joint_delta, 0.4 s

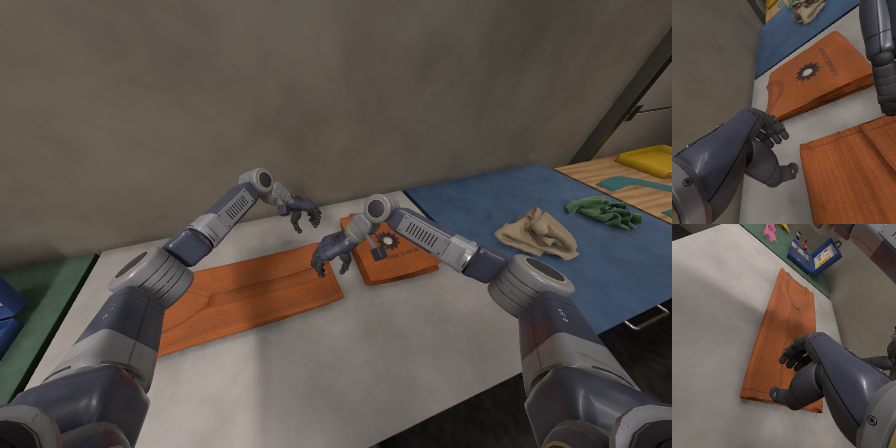R joints 23 71 -79 72 99 -70 -54, 498 9 923, 0 3 -100, -12 99 3, 39, tips 15 20 125, 21 74 125, 4 74 125, -13 75 122, -28 77 109. L joints 19 74 -65 43 87 -64 -44, 673 97 933, 1 -3 -100, -53 85 -3, 40, tips 15 -20 124, 21 -74 125, 4 -75 125, -12 -74 122, -27 -77 109. Torso joints 582. Base. Head 0 42. Camera 119 -1 1449, 74 0 -67, 0 -100 0

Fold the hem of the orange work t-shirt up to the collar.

R480505492504500512510499t500500500i500500500m500500500r500500500l500500500 L501500500501500500500501t500501501i500500500m500500500r500500500l500500500 B506492490
